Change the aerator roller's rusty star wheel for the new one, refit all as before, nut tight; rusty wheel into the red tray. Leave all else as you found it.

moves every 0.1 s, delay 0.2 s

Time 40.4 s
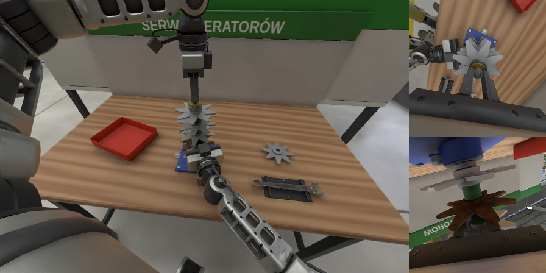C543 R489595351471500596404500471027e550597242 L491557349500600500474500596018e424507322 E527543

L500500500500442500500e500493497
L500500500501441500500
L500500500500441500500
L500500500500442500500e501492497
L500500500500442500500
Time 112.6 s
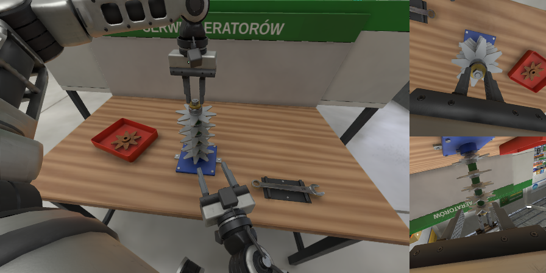C543 R502586311471500596404500471058e575601217 L491559348500600500400500491028e424511323 E527543

L501500500501442500500
L500500500500442500500e500495498
L500500500500446500500
L500500500500466500500
L500500500500487500500
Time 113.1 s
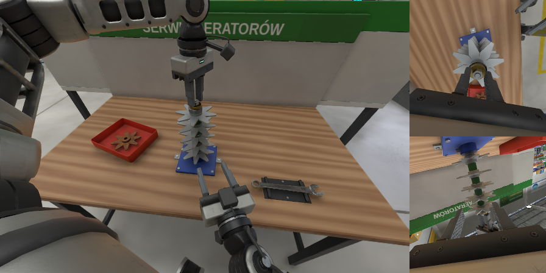C543 R502586311471500596404500471058e575601217 L491560348500600500461500408028e424508322 E527543

hold
hold
L500500500500501500472
hold
L500500500500500500500
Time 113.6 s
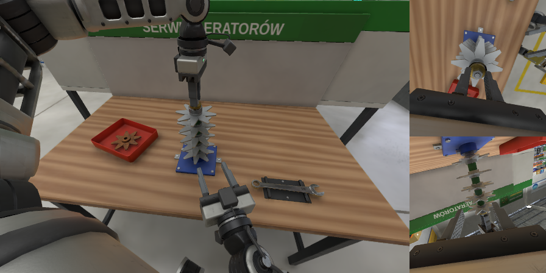C543 R502586311471500596404500471058e575601217 L491559348500600500481500402025e424508322 E527543

hold
L500500500500504500500
L500500500500523500500
L500500500500542500500e499502500
L500500500500552500500
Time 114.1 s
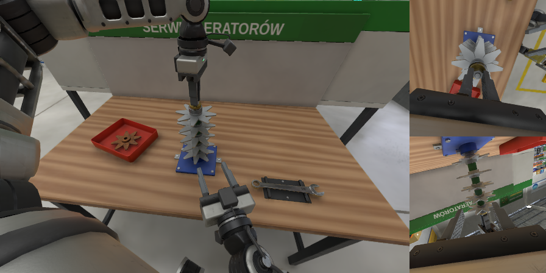C543 R502586311471500596404500471058e575601217 L491559349500600500467500406018e424509322 E527543

L500500500500554500500
L500500500500554500500e499504501
L500500500500554500500
L500500500500554500500
L500500500500554500500e501504502
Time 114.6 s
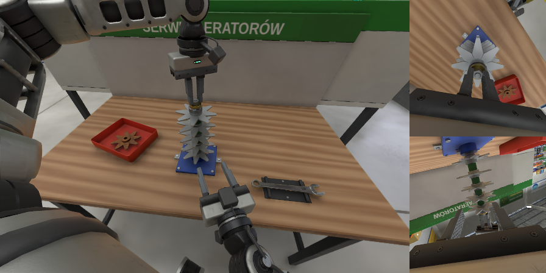C543 R502586311471500596404500471058e575601217 L491559348500600500403500476018e424511323 E527543

L501500500500554500500
L501500500500554500500
L501500500500554500500e500503501
L501500500500554500500
L501500500500554500500
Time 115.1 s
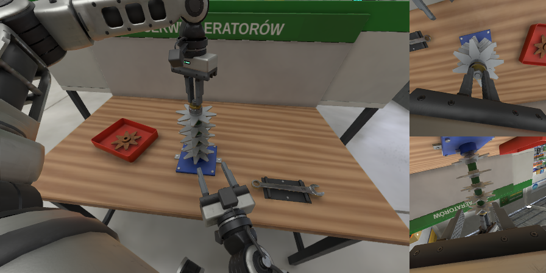C543 R502586311471500596404500471058e575601217 L491560348500600500428500569018e424514323 E527543

L501500500500554500500e501503501
L501500500500554500500
L501500500500554500500
L501500500500554500500e501502501
L501500499500554500500
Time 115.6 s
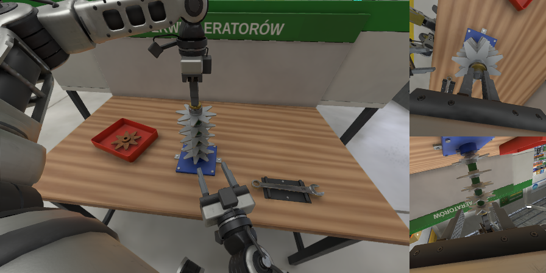C543 R502586311471500596404500471058e575601217 L491560349500600500520500598018e424516324 E527543

L501500499500555500500
L501500499500555500500
L501500499500554500500e499502500
L501500499500553500500
L501500499500549500500
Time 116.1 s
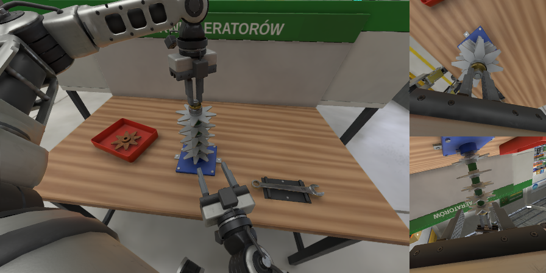C543 R502586311471500596404500471058e575601217 L491560349500600500594500535018e424518325 E527543

L501500499500544500500
L501500499500537500500e500500500
L501500499500531500500
L500500499500526500500
L500500499500522500500
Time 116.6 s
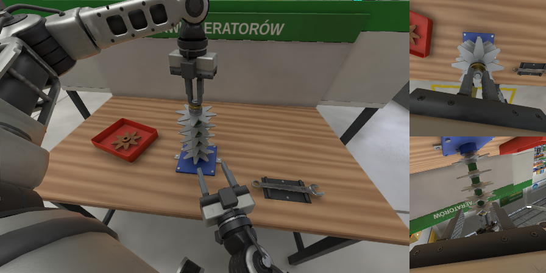C543 R502586311471500596404500471058e575601217 L491560349500600500593500462018e424519325 E527543

L500500499500519500500
L500500499500517500500
L500500499500512500500
hold
hold
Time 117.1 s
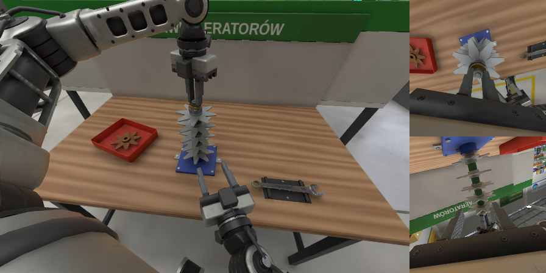C543 R502586311471500596404500471058e575601217 L491560349500600500579500439018e424520325 E527543

L501500500500504500532
hold
hold
hold
L499499500
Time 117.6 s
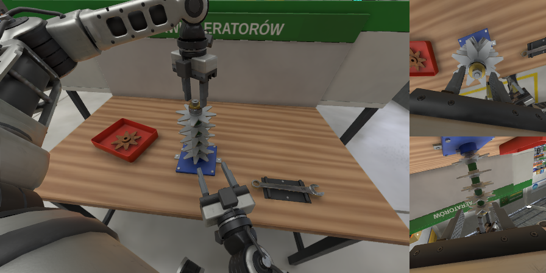C543 R502586311471500596404500471058e575601217 L491560348500600500577500436050e424520325 E527543

L499493500
L499486500
L495478496
L488473491e492488494
L475477483e479491489
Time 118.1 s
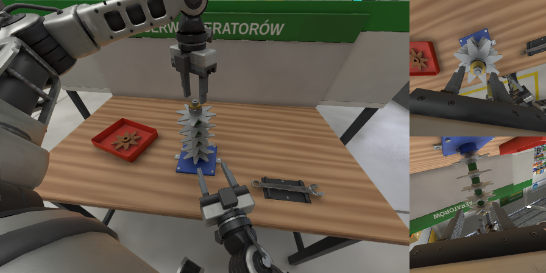C543 R502586311471500596404500471058e575601217 L490554348500600500577500436050e424518325 E527543

L464485476e467498484
L459490473
L460493473
L471495480
L482497487
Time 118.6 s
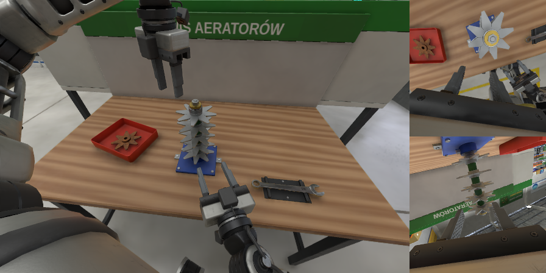C543 R502586311471500596404500471058e575601217 L472546336500600501577500436050e408517316 E527543

L492499494
hold
hold
hold
L500500500
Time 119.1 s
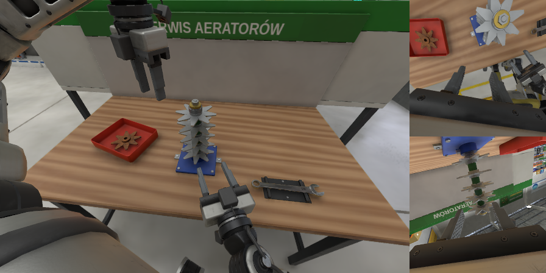C543 R502586311471500596404500471058e575601217 L467545332500600500577500436050e404518313 E527543

hold
hold
hold
hold
hold
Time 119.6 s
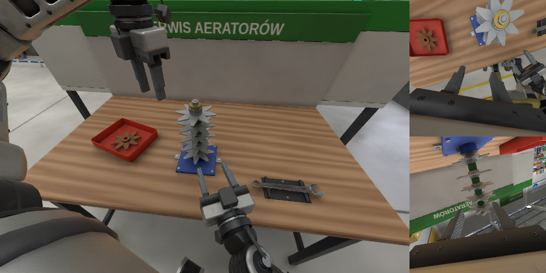C543 R502586311471500596404500471058e575601217 L467545332500600500577500436050e404518313 E527543

done
